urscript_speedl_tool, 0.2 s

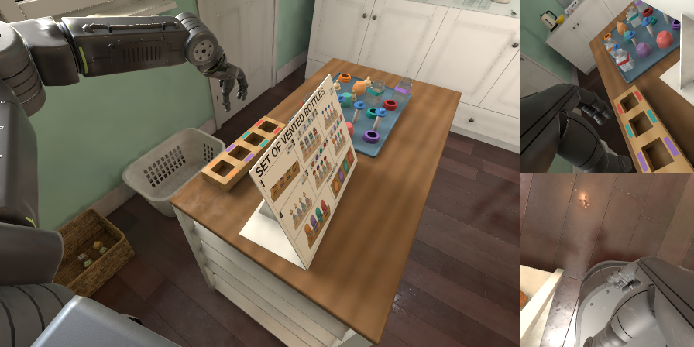R 273 962 -51, -46 56 69, 22 83 -52, 81, tips 13 -10 103, 18 89 104, 3 90 105, -11 90 102, -24 88 86. L -65 363 575, 0 100 -1, -48 -1 -88, 49, tips 13 -9 105, 20 -70 105, 5 -70 105, -9 -34 55, -18 -33 50. Base. Head 22 48. Camera 1364, 0 74 67, 100 0 0

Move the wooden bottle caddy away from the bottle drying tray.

speedl(in_tool([0.000, 0.000, 0.000, 0.00, 0.00, 0.00]), a=5) # right
rq_move(0) # right
set_thumb([0.000, 0.000, 0.000]) # right
set_index([0.000, 0.000, 0.000]) # right
set_middle([0.000, 0.000, 0.000]) # right
set_ring([0.000, 0.000, 0.000]) # right
set_little([0.000, 0.000, 0.000]) # right
speedl(in_tool([-0.025, -0.114, 0.252, 0.01, 0.01, 0.15]), a=5) # left
rq_move(102) # left
set_thumb([0.000, 0.000, 0.000]) # left
set_index([0.000, 0.000, 0.000]) # left
set_middle([0.000, 0.000, 0.000]) # left
set_ring([0.000, 0.000, 0.000]) # left
set_little([0.000, 0.000, 0.000]) # left
set_base([0.000, 0.000, 0.00])
set_head([0.00, 0.00])
